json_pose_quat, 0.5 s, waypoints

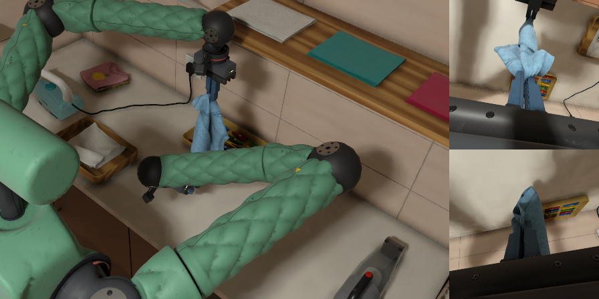R 626 44 178, 70 -1 -72, 1 100 0, 4. L 711 44 461, 0 0 -100, 1 100 0, 4. Base. Camera -229 -648 1340, 61 41 -68, 62 -78 8
{"right": {"position": [0.626, 0.044, 0.178], "rotation": [0.376, 0.003, 0.926, -0.003], "gripper": 0.004}, "left": {"position": [0.711, 0.044, 0.461], "rotation": [0.001, 0.005, 1.000, -0.001], "gripper": 0.004}, "base": [0.000, 0.000, 0.000]}

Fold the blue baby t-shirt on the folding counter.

{"right": {"position": [0.600, 0.075, 0.189], "rotation": [0.332, 0.004, 0.943, -0.002], "gripper": 0.000}, "left": {"position": [0.722, 0.074, 0.454], "rotation": [0.017, 0.004, 1.000, 0.001], "gripper": 0.006}}
